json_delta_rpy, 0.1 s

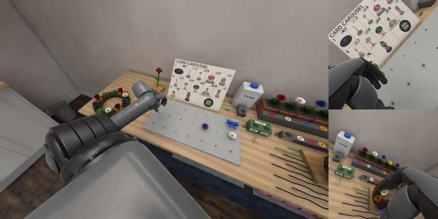R 520 -312 419, 0 0 -100, 100 0 0, 96, tips 17 -13 122, 29 106 123, 6 107 125, -18 107 121. L 409 397 133, 0 2 -100, -99 -13 0, 48, tips 17 -14 123, 26 -79 125, 6 -79 125, -13 -40 66. Base. Head 45 50. Camera 105 55 649, 46 46 -77, 71 -71 0

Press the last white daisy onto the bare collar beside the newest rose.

{"left": {"position": {"x": 10.8, "y": -20.6, "z": -0.1}, "rotation": {"roll": -0.1, "pitch": -0.2, "yaw": -1.3}}}
